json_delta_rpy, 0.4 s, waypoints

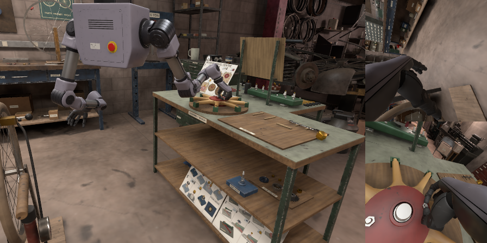R 587 -447 860, 10 10 -99, 15 -99 -9, 1, tips 14 34 108, 22 57 108, 5 44 64, -12 41 57, -27 39 52. L 189 446 668, -52 1 -85, -22 -97 12, 96, tips 15 12 123, 26 -105 124, 5 -106 125, -16 -106 122, -40 -102 103. Base. Camera -956 -664 1232, 90 29 -33, 33 -94 4

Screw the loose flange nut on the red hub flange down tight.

{"right": {"position": {"x": -0.7, "y": 1.9, "z": 0.0}, "rotation": {"roll": 0.8, "pitch": 3.6, "yaw": -23.6}, "grip": 0.02, "thumb": {"thumb_x": 0.5, "thumb_y": -1.1, "thumb_z": -0.1}, "index": {"index_x": 0.0, "index_y": 1.0, "index_z": 0.1}, "middle": {"middle_x": 0.0, "middle_y": 0.2, "middle_z": 0.8}, "ring": {"ring_x": -0.1, "ring_y": -0.1, "ring_z": 0.4}, "little": {"little_x": 0.3, "little_y": -0.1, "little_z": 0.2}}, "left": {"position": {"x": -0.3, "y": -0.4, "z": -0.1}, "rotation": {"roll": -0.3, "pitch": -0.3, "yaw": 0.0}, "middle": {"middle_x": 0.0, "middle_y": 0.1, "middle_z": 0.0}}, "base": {"forward": -0.4, "left": -0.5, "turn_left": 0.0}}
